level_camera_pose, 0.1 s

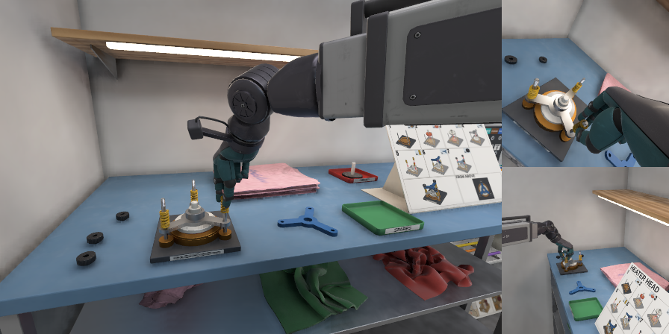R -49 188 443, -3 100 -2, -34 1 94, 11, tips 15 35 122, 24 61 123, 6 60 123, -8 30 67, -17 31 59. Base. Camera 291, 1 26 96, 100 -2 0
R488547361497600498466501594011t500500500i500500500m500500500r500500500l500500500 B500500500

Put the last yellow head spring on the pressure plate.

R488551361497600498466500594000t500506498i500498500m500496499r500500499l501500501
